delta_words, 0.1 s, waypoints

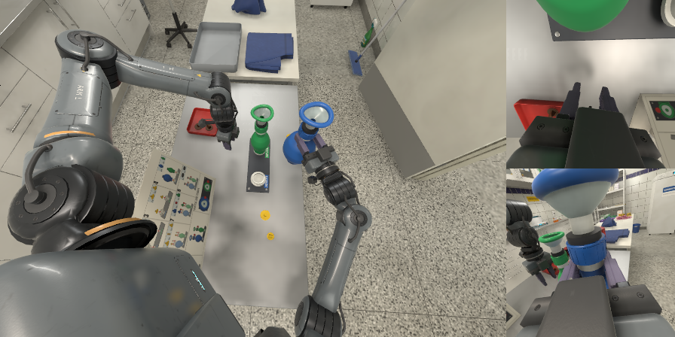R 174 514 334, -37 0 93, 93 0 37, 47. L -102 685 407, 0 100 1, -26 0 -97, 38. Base. Head 49 67. Camera 1508, 0 92 39, 100 0 0

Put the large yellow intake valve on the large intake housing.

R up 1 tipaway 0 close 10 L right 31 up 3 near 51 cw 3 B500500500 E499500
